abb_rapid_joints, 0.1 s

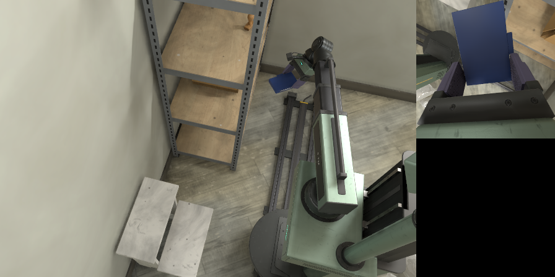R joints 81 101 97 29 -104 -113, 225 -532 985, 43 32 -84, 59 -81 -1, 75. Torso joints 670. Base. Camera 348 459 2129, 12 -47 -88, -97 -25 0
MoveAbsJ [80.8,101.4,96.6,29.5,-104.2,-112.7], vmax, fine, tool0;
g_MoveTo 74.5;
Set_torso [669.8];
Set_base [0.0,0.0,0.0];

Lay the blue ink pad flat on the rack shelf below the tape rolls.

MoveAbsJ [80.6,122.1,117.3,30.9,-99.9,-106.2], vmax, fine, tool0;
g_MoveTo 64.5;
